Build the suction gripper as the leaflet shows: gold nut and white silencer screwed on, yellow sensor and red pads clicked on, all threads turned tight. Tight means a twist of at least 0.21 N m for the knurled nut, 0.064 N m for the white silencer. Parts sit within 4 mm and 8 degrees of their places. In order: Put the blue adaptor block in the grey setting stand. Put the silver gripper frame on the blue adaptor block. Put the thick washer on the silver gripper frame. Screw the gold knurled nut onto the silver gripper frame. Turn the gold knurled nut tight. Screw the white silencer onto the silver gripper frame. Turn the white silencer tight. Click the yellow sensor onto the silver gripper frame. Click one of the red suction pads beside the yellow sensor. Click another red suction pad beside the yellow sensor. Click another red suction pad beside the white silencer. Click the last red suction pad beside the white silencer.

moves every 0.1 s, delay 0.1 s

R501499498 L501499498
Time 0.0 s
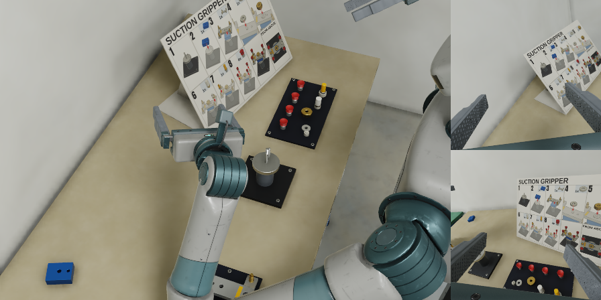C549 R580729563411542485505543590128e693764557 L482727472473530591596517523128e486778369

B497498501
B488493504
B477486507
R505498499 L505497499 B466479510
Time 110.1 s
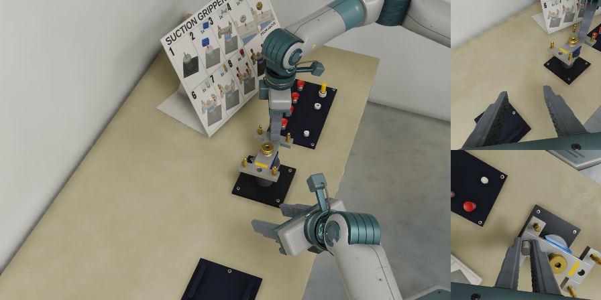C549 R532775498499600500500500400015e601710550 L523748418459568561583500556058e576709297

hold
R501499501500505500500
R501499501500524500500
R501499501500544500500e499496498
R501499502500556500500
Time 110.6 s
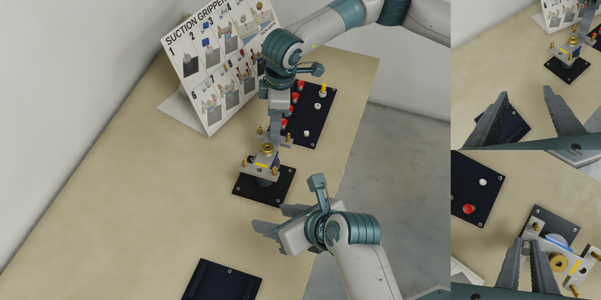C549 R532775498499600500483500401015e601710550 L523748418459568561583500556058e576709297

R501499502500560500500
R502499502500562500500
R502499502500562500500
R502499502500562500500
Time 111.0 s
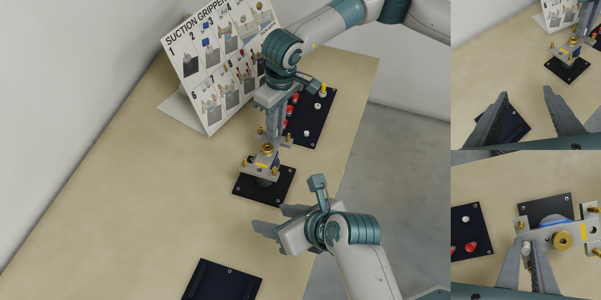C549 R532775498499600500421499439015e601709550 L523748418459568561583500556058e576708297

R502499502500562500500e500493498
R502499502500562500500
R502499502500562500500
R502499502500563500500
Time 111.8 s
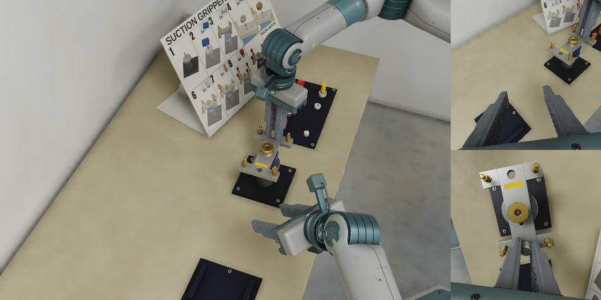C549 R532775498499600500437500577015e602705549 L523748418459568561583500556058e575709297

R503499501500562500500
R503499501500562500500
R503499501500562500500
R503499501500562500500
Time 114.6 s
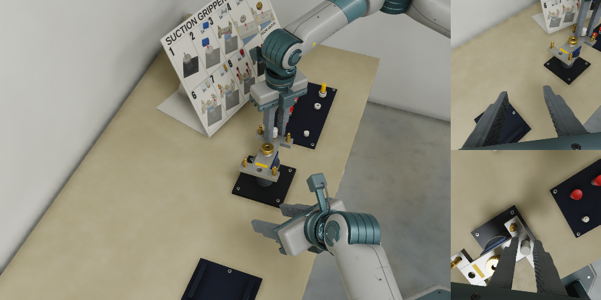C549 R532775498500600500576500565025e602701549 L523748418459568561583500556058e576709297

R502499500500438501500
R502499500500438500500
R501500501500439500500
R501500501500439500500
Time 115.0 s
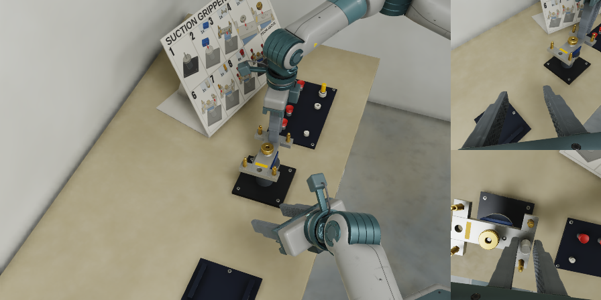C549 R532775498499600500509500600025e602703549 L523748418459568561583500556058e576709297

R501499501500438500500
R501499501500438500500
R501499501500438500500
R501499501500439500500
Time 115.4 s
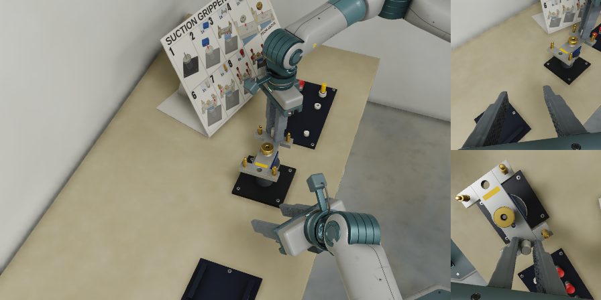C549 R532775498499600500437499578025e602706550 L523748418459568561583500556058e576709297

R501499501500439500500e498503498
R501499501500438500500
R501499500500438500500
R502499500500438500500
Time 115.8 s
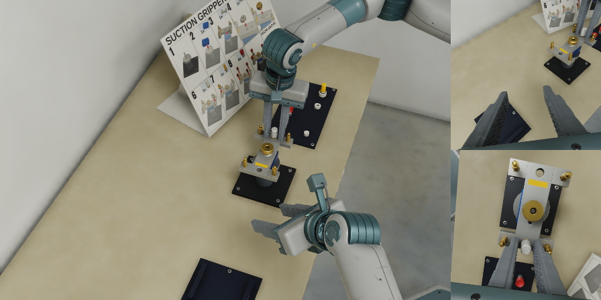C549 R532775499499600500401499512025e602707550 L523748418459568561583500556058e576709297

R502499500500438500500
R501500501500438500500
R501499501500439500500
R501499501500439500500
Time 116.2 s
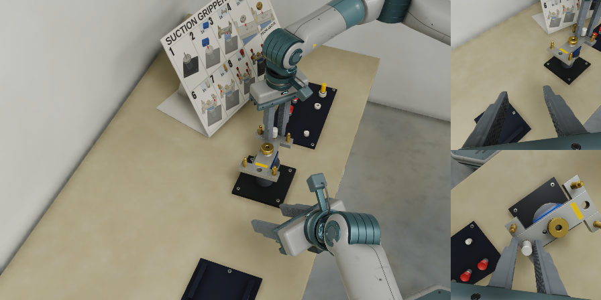C549 R532775499499600500420499439025e601709550 L523748418459568561583500556058e576709297

R501499500500438500500
R501499500500438500500
R502499500500443500500e498500497
R502499500501462500500
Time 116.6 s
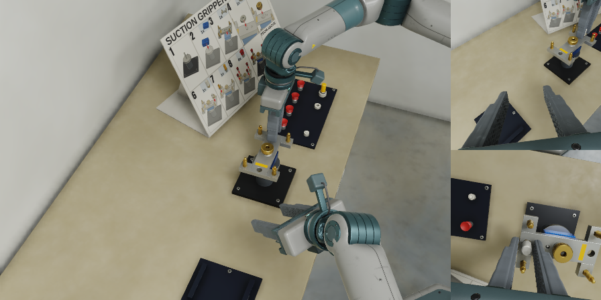C549 R532775498500600500484499401025e601710550 L523748418459568561583500556058e576709297

hold
R501499500500495500500
hold
hold
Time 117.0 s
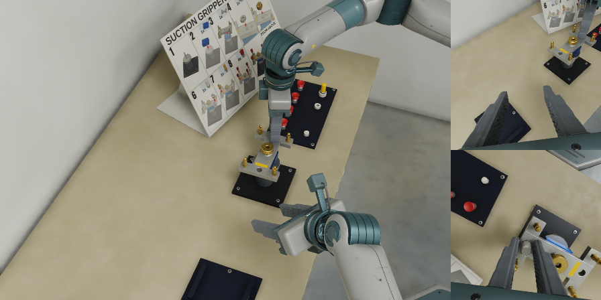C549 R532775498500600500500500400025e601710550 L523748418459568561583500556058e576709297

R502499501500500501475
hold
hold
hold
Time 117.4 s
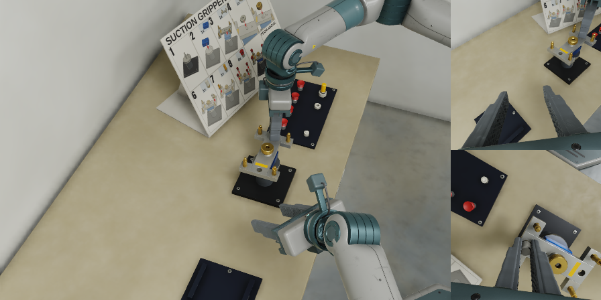C549 R532775498499600500500500400015e601710550 L523748418459568561583500556058e576709297

R501499501500505500500
R501499501500524500500
R501499501500544500500
R501499501500556500500
R502499502500560500500
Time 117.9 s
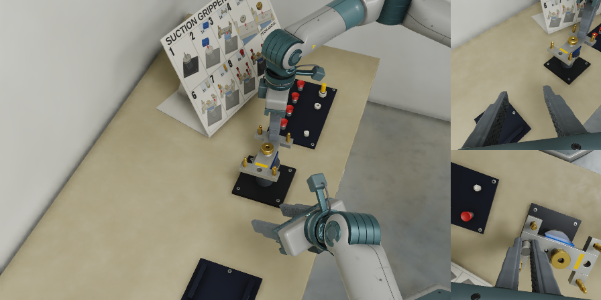C549 R532775498500600500466500406015e601709550 L523748418459568561583500556058e576709297

R502499502500561500500
R502499502500562500500
R502499502500562500500
R502499502500562500500
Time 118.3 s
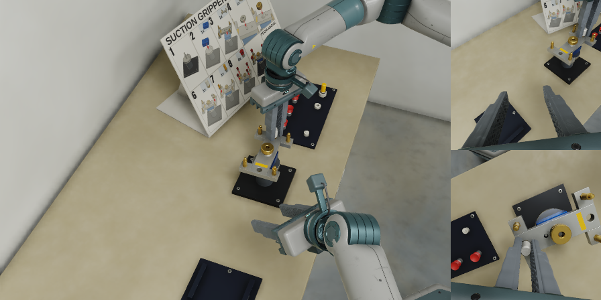C549 R532775498499600500411499455015e601708550 L523748418459568561583500556058e576709297

R502499502500562500500
R502499502500562500500
R502499502500562500500e499494498
R503499502500562500500
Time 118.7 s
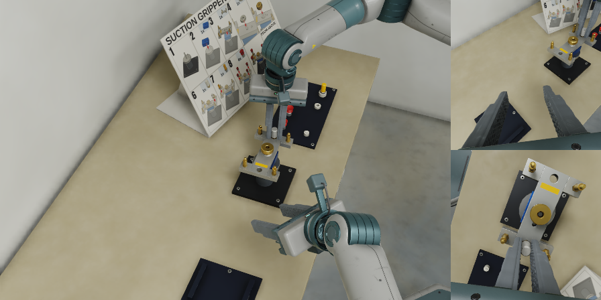C549 R532775498499600500405500530015e601707550 L523748418459568561583500556058e575709297

R503499502500562500500
R503499502500562500500
R503499501500562500500
R503499501500562500500
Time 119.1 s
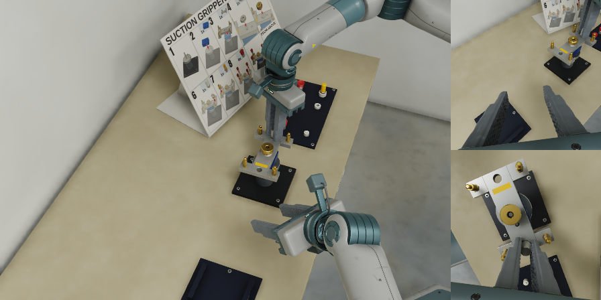C549 R532775498499600500453500588015e602705550 L523748418459568561583500556058e575709297

R503499501500561500500
R503499501500561500500
R503499501500562500500e499491496
R503499501500562500500
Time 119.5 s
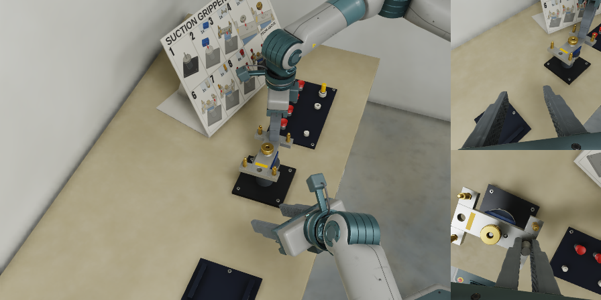C549 R532775498499600500528500596015e602703549 L523748418459568561583500556058e576709297

R503499501500562500500
R502499501500562500500
R502499501500562500500
R502499501500562500500
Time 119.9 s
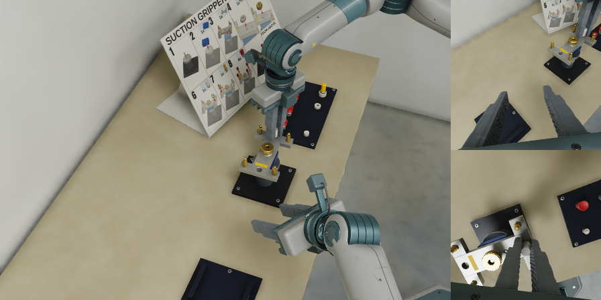C549 R532775498499600500587501549015e602700549 L523748418459568561583500556058e576709297

R502499501500561500500
R502499501500556500500
R502499501500538500500
R502499501500519500500
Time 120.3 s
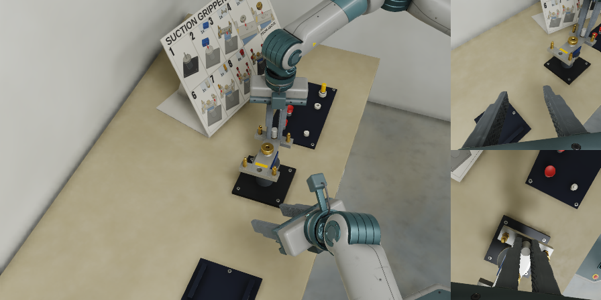C549 R532775498499600500598501479015e602698548 L523748418459568561583500556058e576709297

hold
hold
hold
R502499500500500500510
